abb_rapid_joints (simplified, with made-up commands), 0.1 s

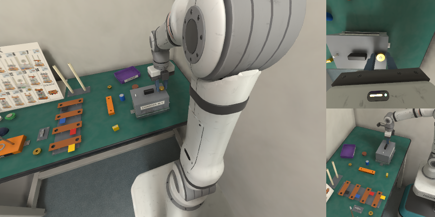R joints 5 4 115 0 61 169, 468 -37 123, 0 -1 -100, 11 -99 1, 31. Torso joints 348. Camera -4 124 555, 60 -22 -77, -34 -94 0
MoveAbsJ [5.0,4.1,115.0,-0.3,60.6,168.8], v10, fine, tool0;
g_MoveTo 31.3;
Set_torso [347.6];

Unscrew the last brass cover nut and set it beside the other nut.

MoveAbsJ [5.1,4.1,115.0,-0.3,60.5,166.7], v10, fine, tool0;
g_MoveTo 0.3;
